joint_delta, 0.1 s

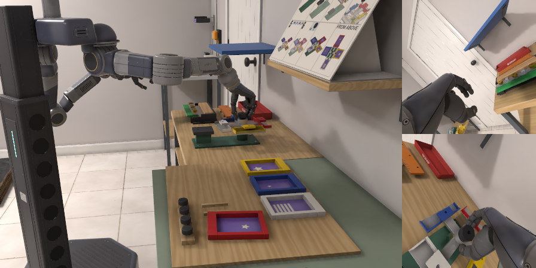R joints 82 88 -94 85 72 -52 27, 515 -495 112, -1 -1 -100, 95 -30 0, 46, tips 15 16 124, 24 77 125, 6 77 125, -10 41 63, -22 40 57. L joints 44 20 -57 114 12 -48 1, 562 117 162, 63 -11 -77, -72 30 -63, 27, tips 15 -26 124, 24 -68 125, 6 -68 125, -10 -40 66, -22 -39 60. Torso joints 535. Base. Camera -716 -1370 517, 71 63 -31, 66 -75 -2

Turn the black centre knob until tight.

R507466545433664497166499t500500500i500500500m500500500r500500501l501500501 L500500500500500500500499t500500500i500500500m500500500r500500500l500500500 B500500500
